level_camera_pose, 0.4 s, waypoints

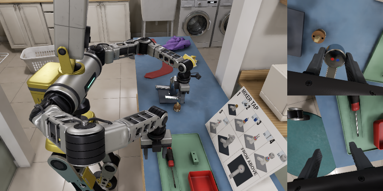R 44 700 514, 1 100 0, 100 -1 7, 58. L 210 748 930, 0 100 0, 5 0 -100, 41. Base. Camera 882, 0 62 79, 100 0 0
R511675379501600500600499507058 L552687482500600500505500400041 B500500500

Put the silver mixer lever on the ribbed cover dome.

L551672510500600500504500400031
